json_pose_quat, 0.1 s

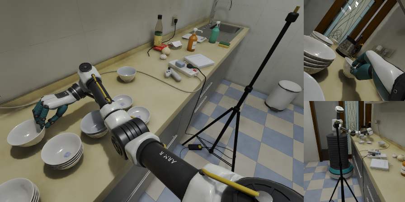R 601 16 946, -11 66 -75, -13 73 67, 0, tips 16 43 124, 21 56 126, 1 52 125, -13 56 121, -28 50 110. Base. Head -38 37. Camera 107 -55 1383, 57 -49 -66, -61 -79 6
{"arm": {"position": [0.601, 0.016, 0.946], "rotation": [0.029, 0.081, -0.931, -0.356], "gripper": 0.000, "thumb": [0.016, 0.043, 0.124], "index": [0.021, 0.056, 0.126], "middle": [0.001, 0.052, 0.125], "ring": [-0.013, 0.056, 0.121], "little": [-0.028, 0.050, 0.110]}, "base": [0.000, 0.000, 0.000], "head": [-0.661, 0.644]}

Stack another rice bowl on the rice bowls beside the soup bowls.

{"arm": {"position": [0.597, 0.000, 0.981], "rotation": [0.017, 0.070, -0.925, -0.373], "thumb": [0.020, 0.079, 0.102], "index": [0.019, 0.033, 0.114], "middle": [0.005, 0.040, 0.119], "ring": [-0.012, 0.054, 0.120]}}
